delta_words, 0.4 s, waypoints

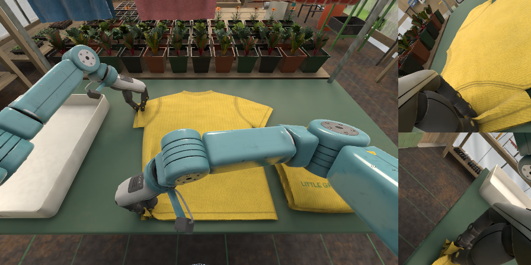R -127 418 122, 0 100 0, -100 0 -1, 0, tips 15 38 125, 22 50 126, 7 51 126. L -214 417 470, 0 100 0, -88 0 -47, 0, tips 15 -36 125, 21 -49 125, 3 -48 125. Base. Head 0 50. Camera 435, 0 77 64, 100 0 0

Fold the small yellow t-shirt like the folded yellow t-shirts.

R right 4 up 15 tipleft 4t505535483i495476487m498487493 L right 13 up 39 tipaway 1 cw 1 tipleft 2t505465483i497523488m502510494 B500500500 E500500
